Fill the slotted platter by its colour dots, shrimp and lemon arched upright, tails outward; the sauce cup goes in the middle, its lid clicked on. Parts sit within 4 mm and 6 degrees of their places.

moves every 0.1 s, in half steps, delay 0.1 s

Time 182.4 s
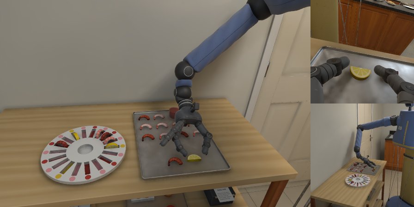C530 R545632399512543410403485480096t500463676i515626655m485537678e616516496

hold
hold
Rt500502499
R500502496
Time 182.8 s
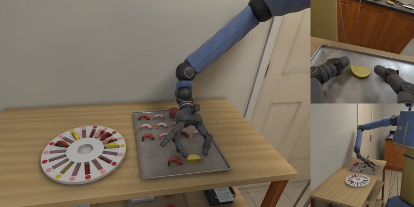C530 R545633399510543410403484481096t500463676i515626655m485537678e618517496

R500506496500502500500
R500508496500504500500
R500508496
R502510496500502500500
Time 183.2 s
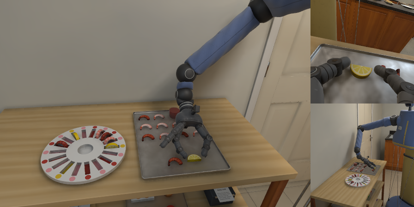C530 R545635399509542410403484483094t500465675i515626655m485537678e619518495

R502510496500504500500
R502508498
R502504498
hold
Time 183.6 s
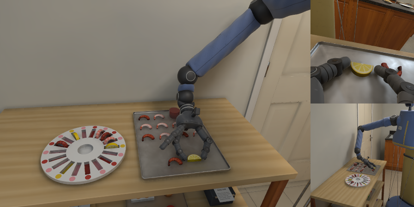C530 R545637399507542410402484485094t500465675i515626655m485537678e619520495

hold
R500498496
hold
R500500498
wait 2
Rt500506500m500502499
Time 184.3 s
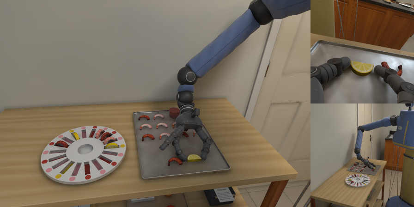C530 R545638399507542410402484485094t500465675i515626655m485536678e619520495

Rt500505500m500494499
Rt500505500
Rt500505500m500495500
Rt500506500m500495500
hold
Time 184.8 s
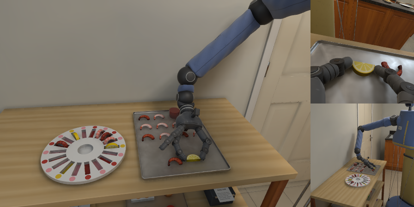C530 R545638399507542410403484485088t500471676i515626655m485536678e619520495

hold
Rm500494499
Rm500493499
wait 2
R502494496
R500488496
R492474496504496500500m500496499
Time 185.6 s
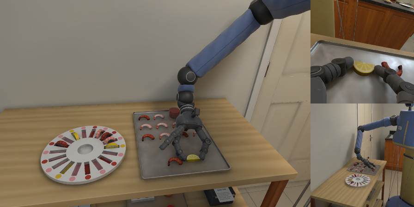C530 R545638399507542410402484485088t500471677i515626655m485536679e619520495

R478458494510492502500m500493499
R450448487518486504500
R424446481526478506500e404452497
R404454477534472508500
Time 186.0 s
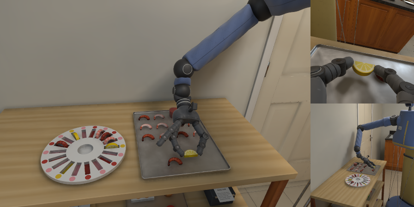C530 R540630398511549413404484478088t500471677i515626655m485535679e615516496

R394462475538468510500
R390472473540466513500
R390482471540466517500
R390488471540466521500e343448434
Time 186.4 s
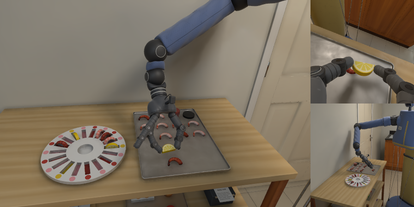C530 R515623394525573436414486451087t500471677i515626655m485535679e576503487

R390490473540466523500e351442426
R390490471538464524500e359444418
R390492471536466526500e375452416
R390492473534466528500e393454417
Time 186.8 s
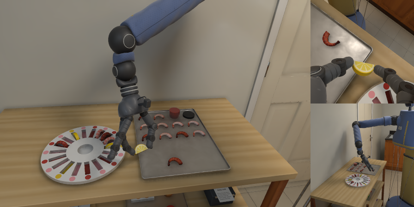C530 R494622390525589462430490430087t500471677i515626655m485535679e553494475

R392494475534466532500
R394496473532466534500
R394500473528466536500
R394508473526466536500
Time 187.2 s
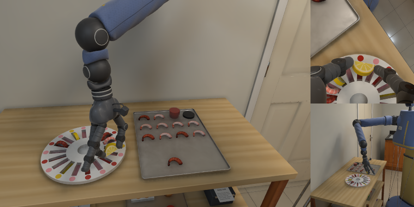C530 R467621385508599491454496411087t500471677i515626655m485535679e529483454

R398518475524468536500e449494437
R408524477520470536500e461500449
R422526481514474532500e476512464
R448522487510482522500
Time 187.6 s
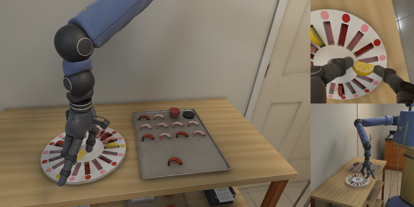C530 R445625381484599506476502403087t500471677i515626655m485535679e519483443

R472516492506490514500
R492514494
hold
hold
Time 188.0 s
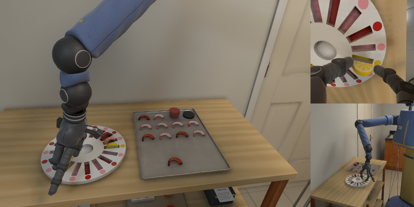C530 R439628380476597508483504402087t500471677i515626655m485535679e518484441

hold
hold
R498504498
R496512500500500502500
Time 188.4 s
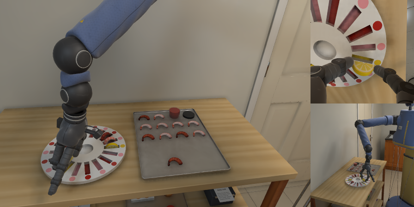C530 R439628380476597508483504402087t500471677i515626655m485535679e518484441

R496520502
R494522502498500502500
R496514500
R498506498
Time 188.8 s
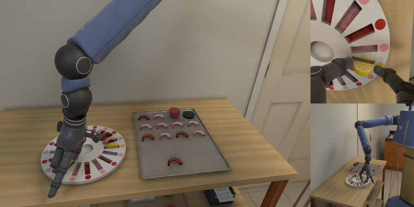C530 R437633381475596507482502402087t500471677i515626655m485535679e519488442

hold
hold
R500496498
hold
hold
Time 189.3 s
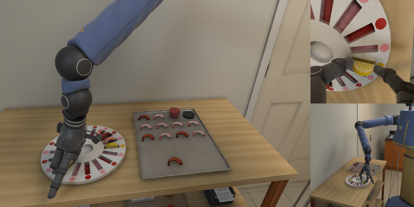C530 R437634381474596507482502402087t500471677i515626655m485535679e519489441

hold
Rt500494500m500503499
hold
hold
Rt500494500m500501500
